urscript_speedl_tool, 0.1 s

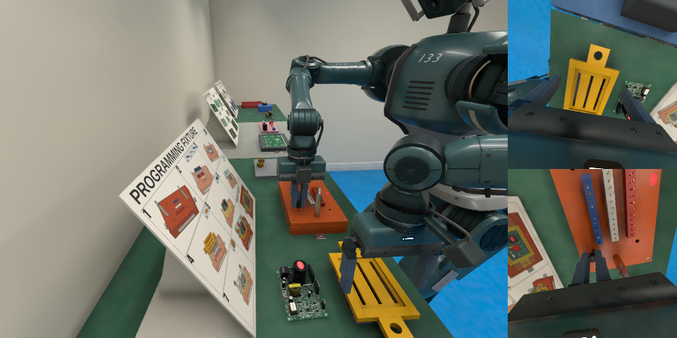R 108 335 539, 0 100 0, 100 0 4, 12. L 201 328 282, 0 100 0, -100 0 -6, 110. Base. Camera 400, -1 41 91, 100 2 0

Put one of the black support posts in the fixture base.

speedl(in_tool([0.006, 0.007, 0.020, 0.00, 0.00, 0.00]), a=5) # right
rq_move(255) # right
speedl(in_tool([0.000, 0.000, 0.000, 0.00, 0.00, 0.00]), a=5) # left
rq_move(0) # left
set_base([0.000, 0.000, 0.00])
